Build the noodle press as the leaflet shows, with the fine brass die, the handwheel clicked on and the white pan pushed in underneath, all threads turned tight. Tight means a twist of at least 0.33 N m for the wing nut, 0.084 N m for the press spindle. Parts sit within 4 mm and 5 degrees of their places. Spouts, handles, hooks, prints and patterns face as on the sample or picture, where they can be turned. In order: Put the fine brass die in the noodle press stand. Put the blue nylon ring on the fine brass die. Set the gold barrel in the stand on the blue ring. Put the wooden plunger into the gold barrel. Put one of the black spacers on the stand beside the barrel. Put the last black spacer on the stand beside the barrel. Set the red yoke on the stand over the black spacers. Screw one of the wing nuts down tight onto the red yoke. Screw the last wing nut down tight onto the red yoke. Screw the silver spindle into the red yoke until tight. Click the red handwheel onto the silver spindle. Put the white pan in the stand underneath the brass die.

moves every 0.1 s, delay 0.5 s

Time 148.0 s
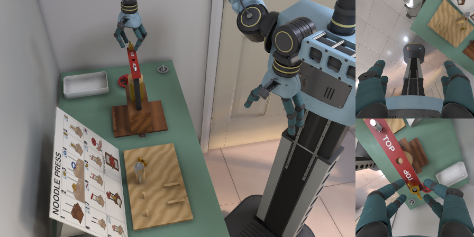C545 R457684536496600496402496519036t518474631i519526631m481526631r481474631e534608544 L562652408500600500430500571112t519566631i519434631m481434631r481566631e614597352

R501499500503429503500
R501499500503429503500
R501499500504429503500
R502499500504430503500
R502499500503430503500
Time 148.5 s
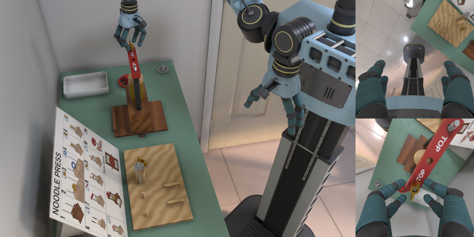C545 R457684537496600496440494420036t518474631i519526631m481526631r481474631e535613546 L562652408500600500430500571112t519566631i519434631m481434631r481566631e614597352

R502499500503430503500
R502499500503430503500
R502499500503433503500
R502499500502452502500
hold
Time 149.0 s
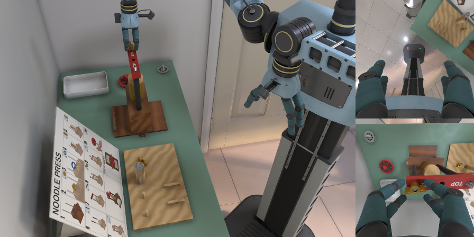C545 R457684537496600496538498408036t518474631i519526631m481526631r481474631e535617547 L562652408500600500430500571112t519566631i519434631m481434631r481566631e614597352

hold
Rt500506500i500495500m500494500r500505500
R502499500500500501500t500504499i500496499m500495499r500504499
Rt500514495i500479493m500478493r500521493
Rt500505500i500496500m500498500r500504500
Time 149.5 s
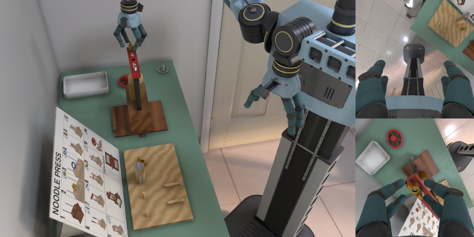C545 R457684537496600496593502463036t518474631i519526631m481526631r481474631e535619548 L562652408500600500430500571112t519566631i519434631m481434631r481566631e614597352

Rt500498501i500499502m500502501r500501502
Rt500499501i500501502m500498500r500499502
Rt500515494i500478490m500475489r500522490
Rt500528486i500462475m500459475r500538475
Rt500499501i500501501m500500501r500499501
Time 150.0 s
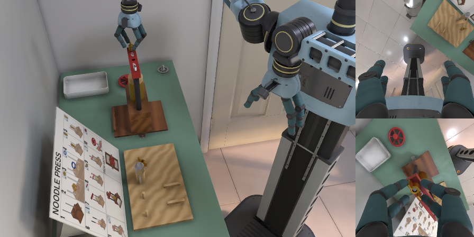C545 R457684537495600496594503466014t518483629i519513628m481517629r481487628e536619548 L562652408500600500430500571112t519566631i519434631m481434631r481566631e614597352

Rt500504499i500491497m500489496r500510496
R501499500t500511495i500481490m500479489r500520489
Rt500510496i500484491m500482491r500517491
Rt500502499i500494497m500493496r500508496
Rt500501500i500496498m500495498r500505498
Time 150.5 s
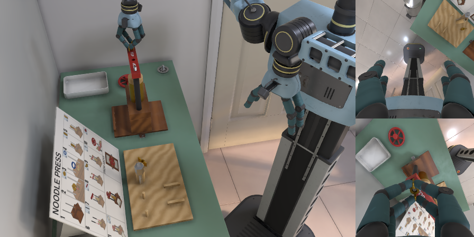C545 R457685537495600496594503466000t518489628i519506626m481510628r481493627e536619548 L562652408500600500430500571112t519566631i519434631m481434631r481566631e614597352

Rt500500501i500497498m500496498r500504498
hold
Rt500499500i500498499m500498499r500503499
R501500500500512499500t500507497i500488494m500487494r500514493
R501500500499534498500t500518490i500474482m500472482r500527481
R501500500498554498500t500524485i500466472m500463472r500535471
R501499500497566498500m500463471
R501499500497570498500
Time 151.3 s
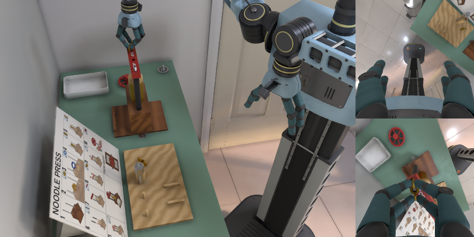C545 R457684537495600496594503466002t518488629i519506627m481511629r481493628e536619548 L562652408500600500430500571112t519566631i519434631m481434631r481566631e614597352

R501499500496571497500
R501499500496570497500t501522487i500467472m500464472
R501499500496570497500
R501499500497571497500
R501499500497571497500
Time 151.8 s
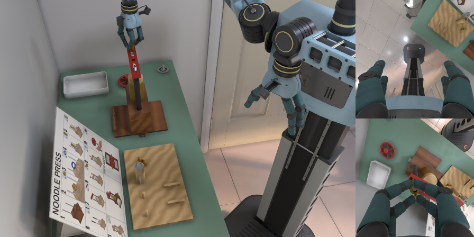C545 R458685536495600496558500419000t518490628i519504627m481509628r481495627e535617547 L562652408500600500430500571112t519566631i519434631m481434631r481566631e614597352

R501499501497571497500
R502499501496570497500
R502499501496571497500i500467471e497488494
R502499501496571497500
R502499501496571497500
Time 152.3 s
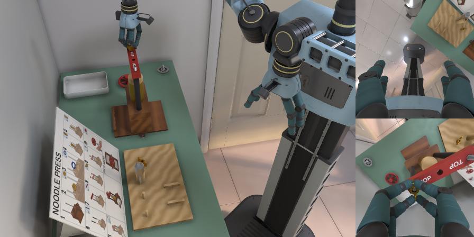C545 R457685536495600496451494413000t519490628i519505627m481509628r481495627e535614546 L562652408500600500430500571112t519566631i519434631m481434631r481566631e614597352

R502499501495570497500
R502499501495570497500
R502499501495571497500t500522487i500467470
R502499501495571498500
R502499501495571498500
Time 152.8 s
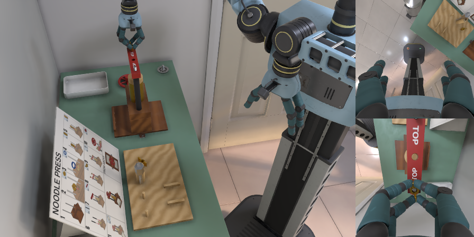C545 R457685536495600497401495487000t519490628i519505627m481509628r481495626e534610544 L562652408500600500430500571112t519566631i519434631m481434631r481566631e614597352

R503499501495571499500
R503499500495571499500
R503499500495571500500e497487491
R503499500495571500500i500467469m500465473
R503499500496570500500
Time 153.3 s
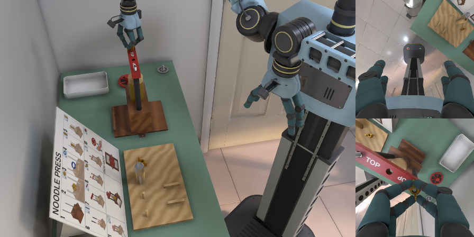C545 R457685536497600498446500584000t518490628i519504627m481509628r481495626e532605541 L562652408500600500430500571112t519566631i519434631m481434631r481566631e614597352

R503499500497570500500
R502499500497570499500e494485485
R502499500497571499500
R502499500498559499500t500512494i500481487m500481489r500519488
R502499499499537500500t500501500i500500501m500500499r500500499
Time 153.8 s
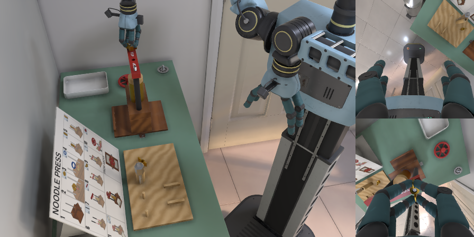C545 R457685537497600496535504594000t518490628i519504627m481509628r481495627e530601538 L562652408500600500430500571112t519566631i519434631m481434631r481566631e614597352

Rt500498500i500502500m500502500r500498500
Rt500496500i500504500m500504500r500497500
Rt500489501i500515502m500511502r500487502
Rt500486502i500519503m500514502r500483503
Rt500491502
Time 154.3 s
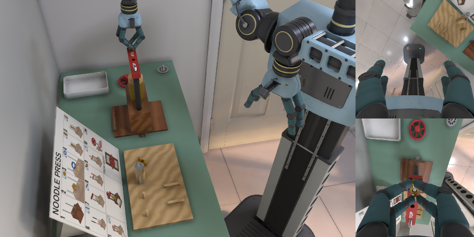C545 R457685537496600495597505525000t518489628i519504627m481509628r481494627e528595532 L562652408500600500430500571112t519566631i519434631m481434631r481566631e614597352

Rt500496501i500509502m500506501r500491502
Rm500503501
Ri500502501
hold
Rr500499500
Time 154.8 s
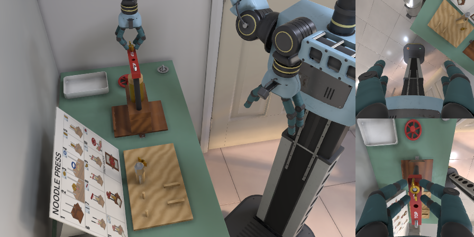C545 R457685536496600496598505517031t518475630i519522630m481523630r481479630e528594531 L562652408500600500430500571112t519566631i519434631m481434631r481566631e614597352

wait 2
R502499500501477501500
R502499501502454502500
R502499500503436503500
R502499501503431503500
R501499500503430503500
R501499500503430503500
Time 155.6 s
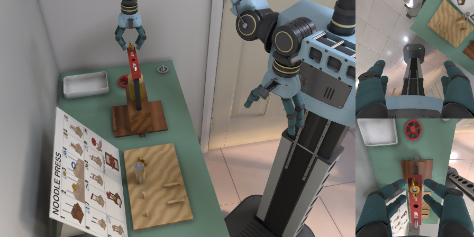C545 R457685536496600496598505518035t518474631i519526631m481526631r481474631e528594531 L562652408500600500430500571112t519566631i519434631m481434631r481566631e614597352

R501499500503430503500e504513510
R502499500503430504500t500499500
R502499500503430503500
R502499500503429503500
R502499500503429503500
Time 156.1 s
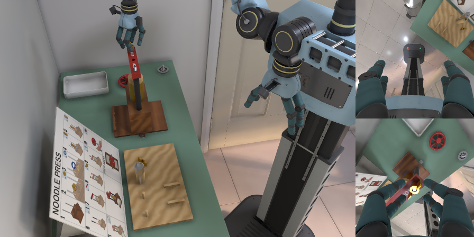C545 R457685537496600496536506593035t518474631i519526631m481526631r481474631e531600538 L562652408500600500430500571112t519566631i519434631m481434631r481566631e614597352

R502499500503429503500
R502499500503430503500
R502499499503430503500
R502499499503430503500
R501499500503429503500
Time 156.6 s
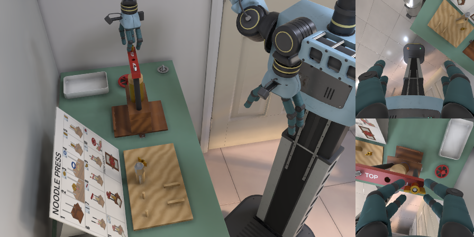C545 R457685536496600496447501585036t518473631i519526631m481526631r481474631e532605541 L562652408500600500430500571112t519566631i519434631m481434631r481566631e614597352

R501499500503429503500
R501499500503429503500
R502499500503430503500
R502499500503430503500
R502499500503430503500
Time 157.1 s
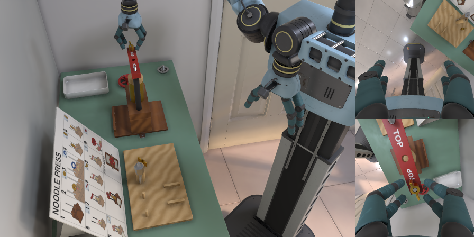C545 R457685536496600496401495489036t518473631i519526631m481526631r481474631e534611545 L562652408500600500430500571112t519566631i519434631m481434631r481566631e614597352

R502499500503429503500
R502499500503429503500
R502500500503429503500
R502499500503430504500
R501499500503430504500
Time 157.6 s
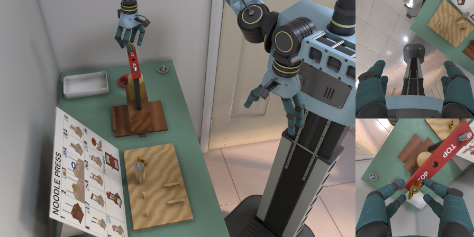C545 R457685536496600496450494414036t518473631i519526631m481526631r481474631e535614546 L562652408500600500430500571112t519566631i519434631m481434631r481566631e614597352

R502499500503430503500
R502499500504433503500
R502499500503452502500
R501499499501474502500
hold
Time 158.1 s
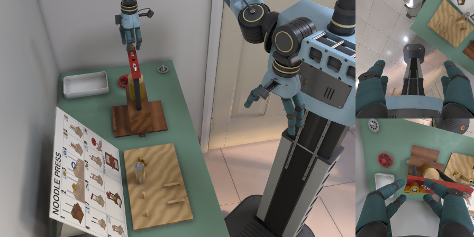C545 R457685536495600495557499418036t518473631i519526631m481526631r481474631e535618547 L562652408500600500430500571112t519566631i519434631m481434631r481566631e614597352

Rt500505500i500494500m500495500r500505500
R502499500500500500500t500504500i500495499m500496499r500504499
Rt500513496i500479493m500479493r500521493
Rt500504500i500495500m500496500r500504500
Rt500498501i500498501m500503501r500501502
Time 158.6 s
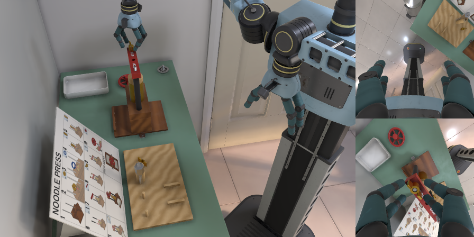C545 R457685536495600496594503467036t518473631i519526631m481526631r481474631e536619548 L562652408500600500430500571112t519566631i519434631m481434631r481566631e614597352

Rt500499501i500503502m500500501r500497502
Rt500514495i500480491m500478491r500520492
Rt500527487i500464477m500460477r500537477
Rt500530483i500461469m500457469r500540469
Rt500519490i500472479m500469479r500528479
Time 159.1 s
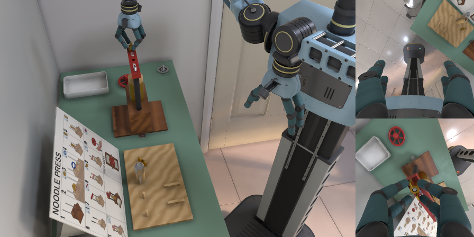C545 R457685536496600496594503467018t518480630i519515630m481519630r481484629e535619548 L562652408500600500430500571112t519566631i519434631m481434631r481566631e614597352

R501498500500504500500r500529479
R501498500499522499500t500520488i500470475m500467475r500531475
R501498500498543498500t500521488i500469475
R501498500498559498500m500466474r500532474
R501498500498565498500i500469474
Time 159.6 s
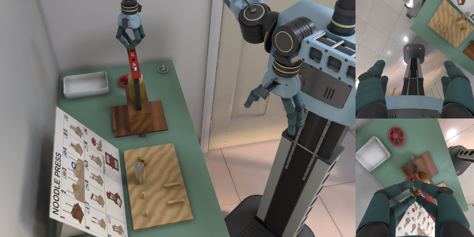C545 R457685536496600496594503467000t518490627i519504626m481509627r481494626e535619548 L562652408500600500430500571112t519566631i519434631m481434631r481566631e614597352

R501498500497567498500
R501498501497568497500
R502498501496568497500
R502498501497568497500
R502498501497568498500
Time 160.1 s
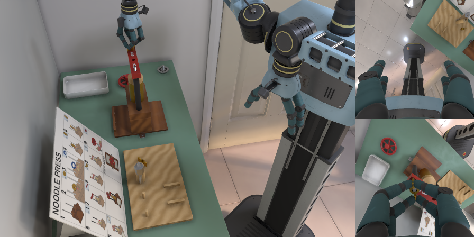C545 R457685536496600496562500421000t518490627i519504626m481509627r481495626e535618547 L562652408500600500430500571112t519566631i519434631m481434631r481566631e614597352

R502498501497568497500
R502498501497568497500
R502498501496564497500
R502498501497546498500
Rt501520489i500468473m500466475
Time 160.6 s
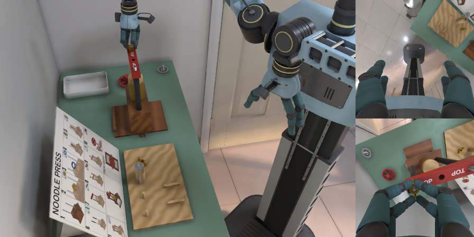C545 R457685536496600496478495402000t518490627i519504626m481509627r481495626e535615547 L562652408500600500430500571112t519566631i519434631m481434631r481566631e614597352

hold
hold
hold
R502498500498523499500i500468471
R502498500497546498500e496492495
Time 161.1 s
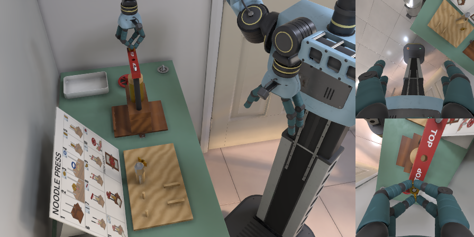C545 R457685536495600496411494455000t518489627i519504626m481509627r481495626e535612545 L562652408500600500430500571112t519566631i519434631m481434631r481566631e614597352

R502498501496564497500
R503498500496570497500t500518490i500471475m500470479r500528478
R503498500495571497500t500521488i500468471m500467475r500531474
R503498500495568498500t500519490i500470474m500469479r500529477
R503498500496549498500t500514493i500476481m500476485r500523484
